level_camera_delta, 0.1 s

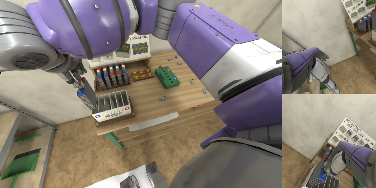R -225 261 245, 0 100 1, -30 -1 95, 7, tips 15 30 124, 16 59 126, 7 45 63, -10 43 55. L -481 276 -13, 0 100 0, 46 0 -89, 96, tips 15 12 123, 21 -106 124, 4 -106 125, -13 -107 122. Base. Head -27 53. Camera 1372, 0 80 60, 100 0 0

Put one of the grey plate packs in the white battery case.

R502504491499500500493t502523492i503478490m500500500r500500500 L500500500 E500500
